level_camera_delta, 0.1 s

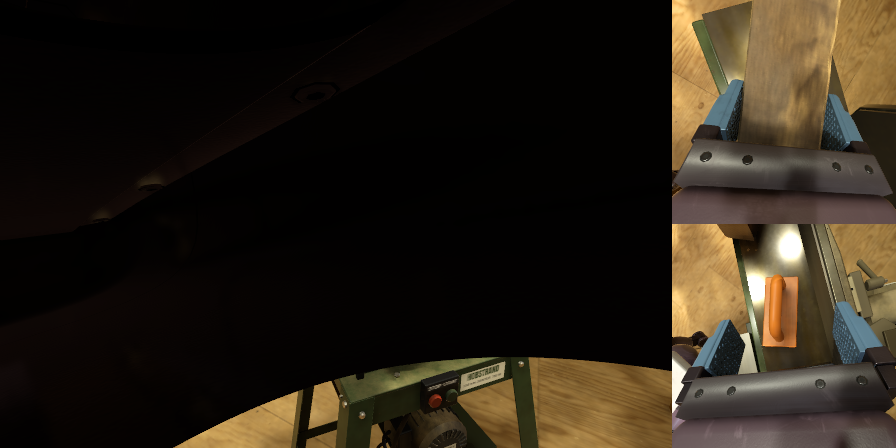R 52 124 619, -75 65 -15, -21 -1 98, 94. L -284 224 488, -67 74 10, 15 0 99, 74. Camera 290, -1 26 97, 100 4 0

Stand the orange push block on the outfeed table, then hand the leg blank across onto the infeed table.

R500499501500498500500 L499494500499500501490
